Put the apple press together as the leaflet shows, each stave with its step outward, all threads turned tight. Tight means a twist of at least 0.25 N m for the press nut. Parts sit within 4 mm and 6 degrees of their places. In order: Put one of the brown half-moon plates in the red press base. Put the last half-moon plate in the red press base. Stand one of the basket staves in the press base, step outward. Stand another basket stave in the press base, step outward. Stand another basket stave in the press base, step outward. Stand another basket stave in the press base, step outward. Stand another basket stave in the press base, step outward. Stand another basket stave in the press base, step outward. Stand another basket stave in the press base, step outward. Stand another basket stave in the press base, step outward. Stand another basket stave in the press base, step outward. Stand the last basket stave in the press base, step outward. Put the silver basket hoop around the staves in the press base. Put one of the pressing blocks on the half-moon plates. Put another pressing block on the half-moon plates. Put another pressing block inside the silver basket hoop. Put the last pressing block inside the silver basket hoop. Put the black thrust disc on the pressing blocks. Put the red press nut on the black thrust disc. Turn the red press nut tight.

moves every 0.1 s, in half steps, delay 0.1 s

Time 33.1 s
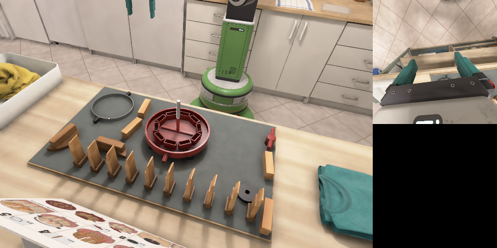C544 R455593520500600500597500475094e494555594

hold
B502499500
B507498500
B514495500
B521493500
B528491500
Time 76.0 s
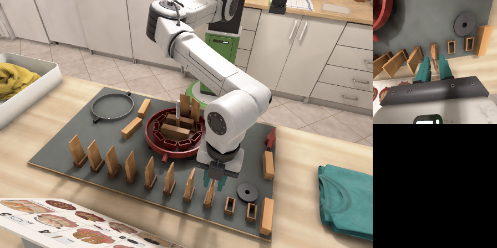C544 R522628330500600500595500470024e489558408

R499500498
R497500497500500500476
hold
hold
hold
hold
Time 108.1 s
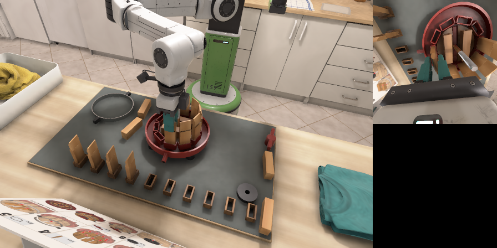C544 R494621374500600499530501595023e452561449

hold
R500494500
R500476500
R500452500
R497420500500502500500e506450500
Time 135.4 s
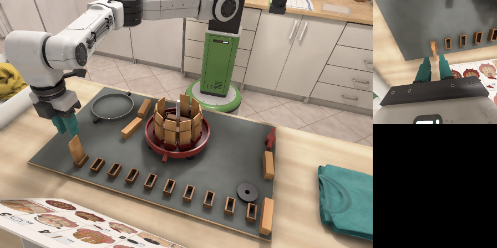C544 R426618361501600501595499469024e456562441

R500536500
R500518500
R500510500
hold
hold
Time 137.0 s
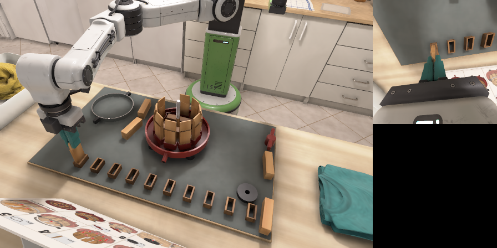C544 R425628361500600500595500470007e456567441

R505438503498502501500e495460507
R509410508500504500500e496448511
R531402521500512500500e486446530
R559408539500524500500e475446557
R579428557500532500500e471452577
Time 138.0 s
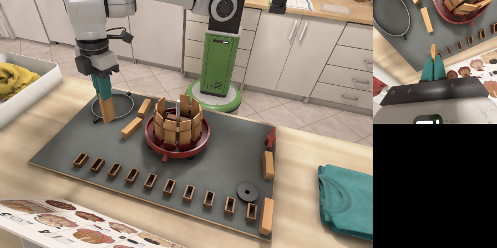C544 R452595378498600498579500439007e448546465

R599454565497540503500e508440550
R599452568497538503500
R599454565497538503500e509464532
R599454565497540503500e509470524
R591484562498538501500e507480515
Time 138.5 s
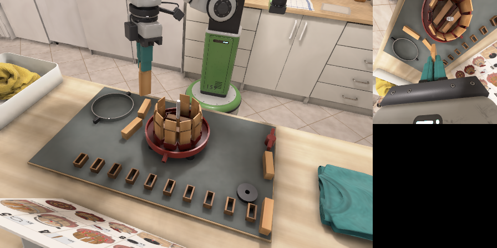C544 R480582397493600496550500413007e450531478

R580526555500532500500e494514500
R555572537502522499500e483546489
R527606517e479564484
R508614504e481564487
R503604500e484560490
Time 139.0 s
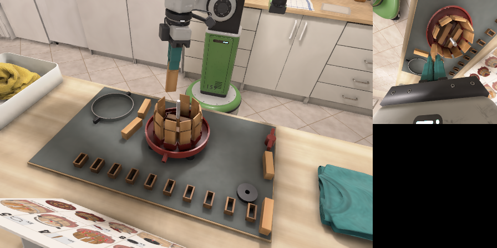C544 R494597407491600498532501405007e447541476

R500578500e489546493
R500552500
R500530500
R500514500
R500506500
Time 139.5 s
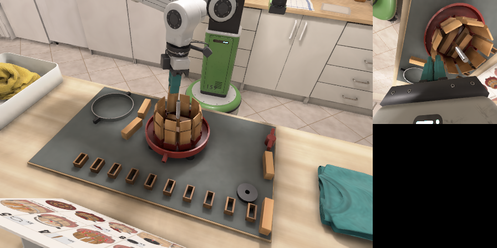C544 R494612407492600498532500405007e445548475

hold
hold
hold
R500502500
R501506502
R503508503
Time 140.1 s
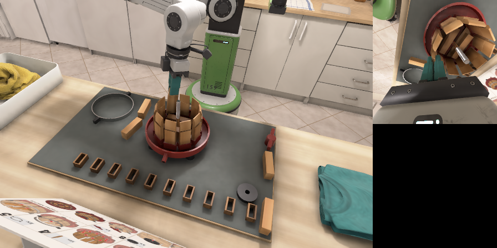C544 R494614407492600498532500405007e445550475

R505506503
R504504502
R500504500502500496500
R497506500502500493500
R494508500504500492500
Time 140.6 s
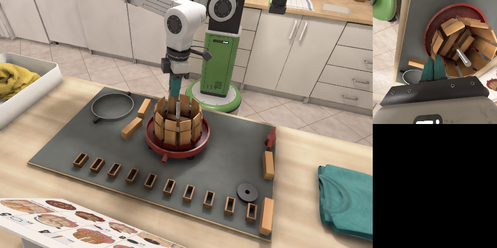C544 R495615407493600498532500405007e445550475

R494508500504500492500
R496510498502500493500
R496510498500500494500
R496508498502500493500
R496508498
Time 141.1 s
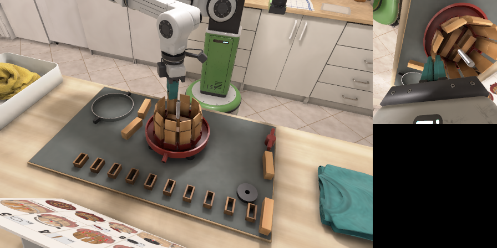C544 R493618407499600500532500405007e444554476

R499510498
R500512500
R500510500
R500506500
hold
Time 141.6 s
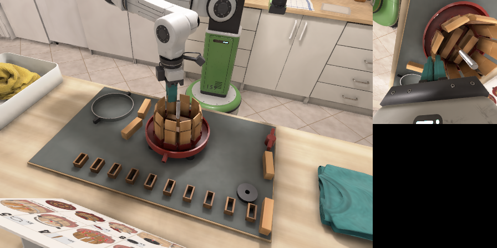C544 R493620406500600501532500405007e444556477

hold
R498502501500500500517
hold
hold
hold
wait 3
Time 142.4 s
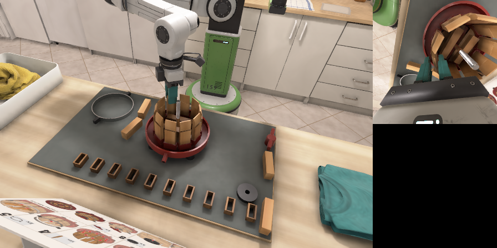C544 R493621406500600501532501405024e444557477

hold
R500492500500500500510
R501476502
R500452500
R498422501e508448506
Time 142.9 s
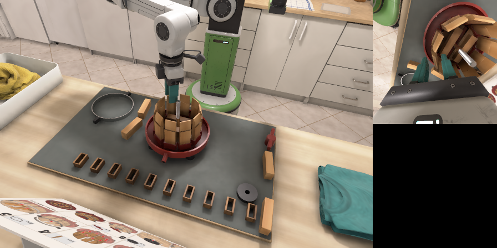C544 R493618407500600501532501405034e444555477

R485418513500492500500e506446529
R457452542500480500500e498482567
R432498562500470500500e493522595
R424536571500464500500e493550607
R424558571500462500500e501558604
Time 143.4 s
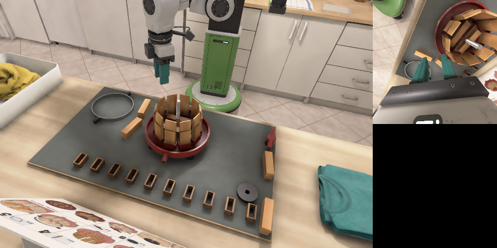C544 R481608417500600500550500413034e444552495

R426566570500464500500
R424566569500464500500
R424566569500464500500
R423566570501464502500
R426566570500464503500e533536582
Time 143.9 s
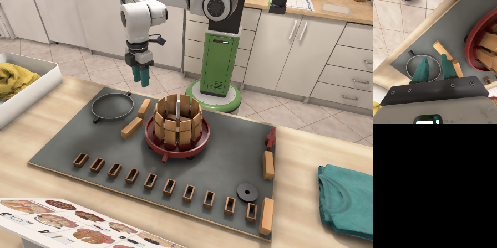C544 R463624434501600500573499432034e447565516

R430562566498466501500
R441556554500472500500
R457546539501480502500
R475532523501488502500
R487520513501494502500
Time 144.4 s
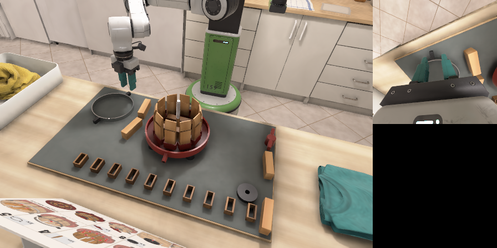C544 R448639448500600500587500451034e454574533

R495512504
R498506501500498500500
hold
hold
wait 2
R499510498
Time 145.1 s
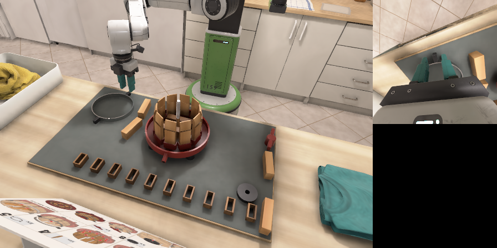C544 R447641449500600500589500454034e455576534

R499522498
R499532498
R500534500498500501488
R500526500
R501514502500500500466
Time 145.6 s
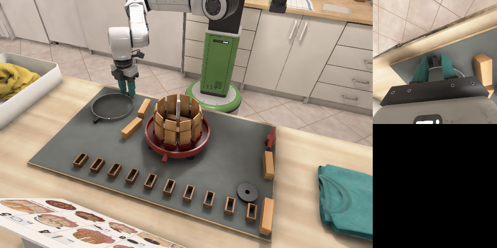C544 R446648449500600500589500454032e455581534

R500506500
hold
hold
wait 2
R500496500
R500480500
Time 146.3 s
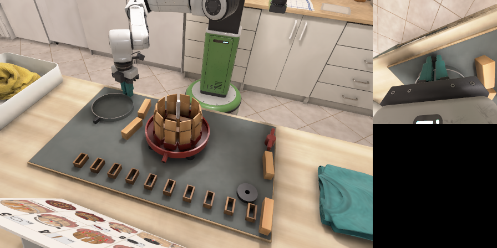C544 R446649449500600500589500454011e455581534

R500458500
R500428500e495452504
R500402497498498501500e494432502
R507388486500488500500
R518388472500472500500
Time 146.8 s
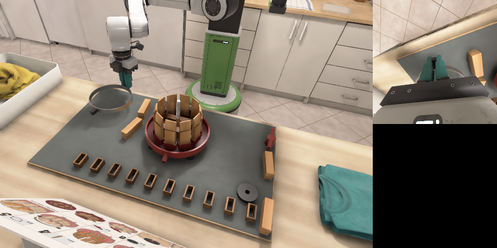C544 R446635448500600500589500454011e454572534

R532404445500448500500
R544424424500428500500
R549442412499416498500e467468410
R550452411497412500500e471474407
R551456408497412500500e475482401
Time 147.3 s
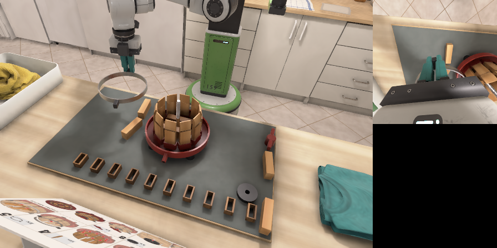C544 R455613433500600501600500503011e448558519

R552458409500414500500e479488395
R552456409500414500500e487482394
R552458409497412500500e494488393
R552476409497412500500e498500398
R547500416499420498500e501514405
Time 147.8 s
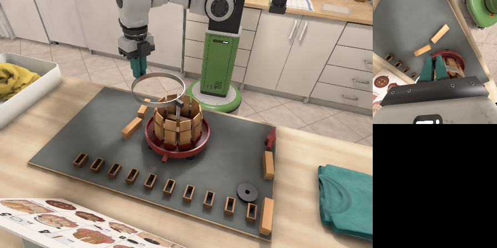C544 R469601410500600501567500575011e443553491

R533534443499446498500e501530436
R517556473499474498500e498540476
R505552493
R502534499
R500518500
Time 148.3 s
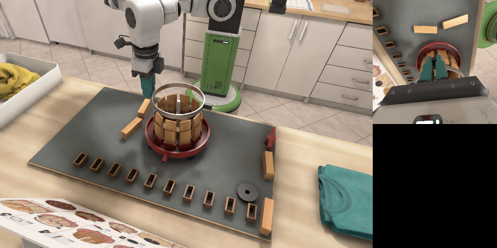C544 R476610397500600501530500595011e444560476

R498508501
hold
hold
R500498500499498498500
hold
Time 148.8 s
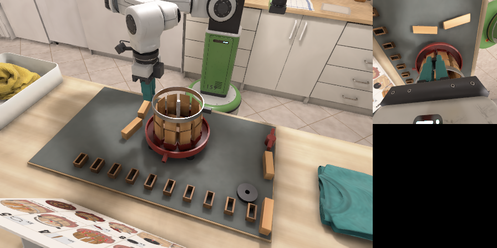C544 R476612397500600500530500595011e443562476

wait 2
R503500500
R503502500
R503504500
R501508502
R500510500
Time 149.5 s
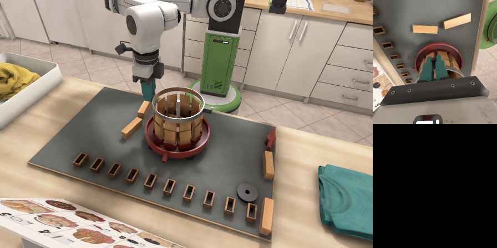C544 R476613397500600500530500595011e443562476

R500510500
R500508500
R501510502
R501510502
R500510500
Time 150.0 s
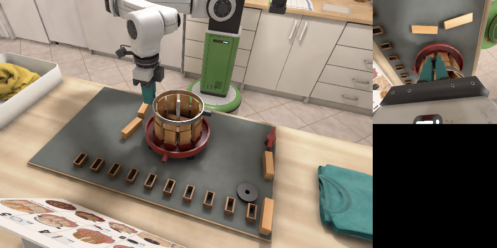C544 R476616397500600500530500595011e443565476

R500508500
R500510500
R500510500
R500510500
R503510500
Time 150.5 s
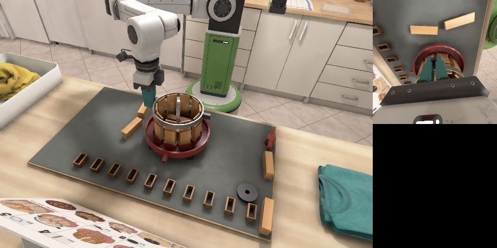C544 R476619397500600500530500595011e443567477

R503510500
R500510500
R500508500
R500506500
hold
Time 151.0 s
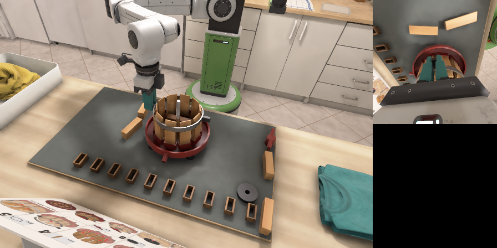C544 R476622397500600500530500595011e443569477

hold
R500502500500500500513
hold
hold
hold
R501496502500500500522
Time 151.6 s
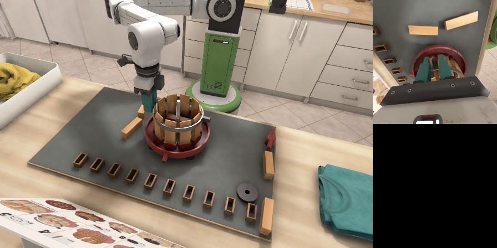C544 R476623397500600500530500596024e443569477

R501482502e499482498
R498464501500498500500
R489446496500480500500
R479446494500460500500
R468480490500438500500
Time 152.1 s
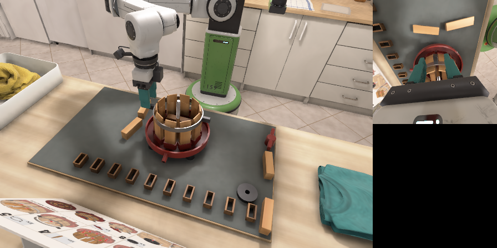C544 R475614397500600500520500598045e443564477

R460522489500422500500
R454550489500416500500e498532504
R454560489498414501500
R456562488498414501500
R458562488500416500500e501530502
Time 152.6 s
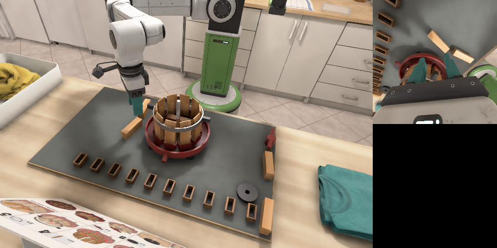C544 R464623394500600500452500588045e443569477

R464558491500428500500
R471550493498444501500
R482536494498462501500
R490524498498478501500
R496514498500490500500
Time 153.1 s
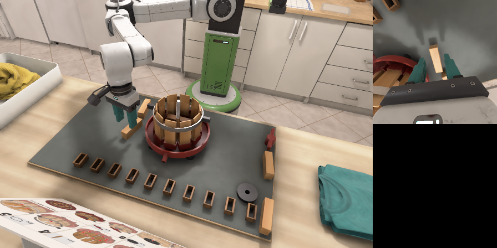C544 R456636392500600500415500552045e444576477

R497508500
hold
hold
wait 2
R502510499
R502522499
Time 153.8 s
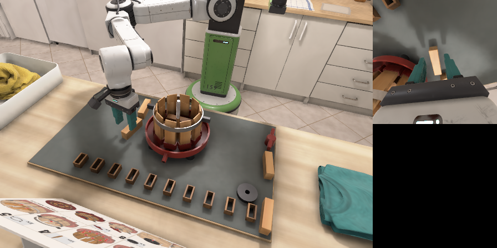C544 R456637391500600500413500550045e444578477

R503534500
R501534502500502500488
R500528500
R500516500500500500460
R500506500498500501460
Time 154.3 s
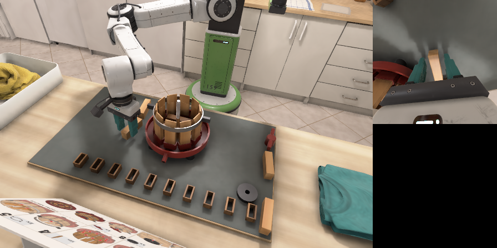C544 R456645391500600500414500551045e445582477

R500500500498500501460
R500500500500500500460
R500500500
hold
R500496500
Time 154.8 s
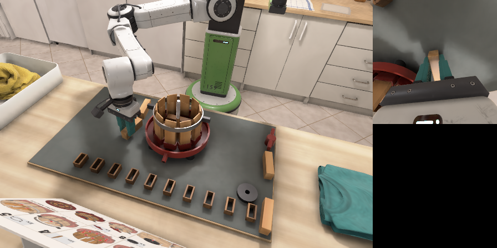C544 R456645391500600500414500550023e445583477

R500482500
R501460502e496472501
R500430500e494456500
R500406500e494444500
R507390499500498500500e496436493
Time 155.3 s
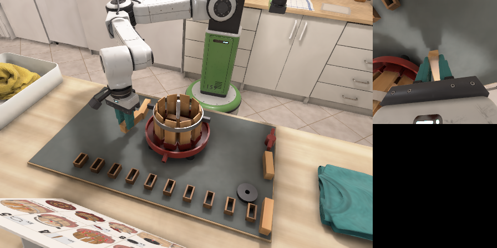C544 R456635391500600500414500551023e444578477

R519386497500496500500e497434490
R545394494502492499500
R572410489502488499500
R592428485500482500500e509456461
R604446484500480500500e513460453
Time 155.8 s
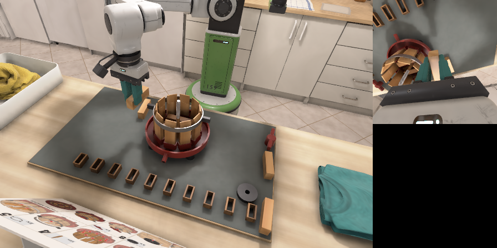C544 R470607389500600500409500542023e445560471

R611466483502480499500e516472442
R606490484502482499500e516488442
R573542491500486500500e509520461
R536586496e501548483
R512598498499498498500
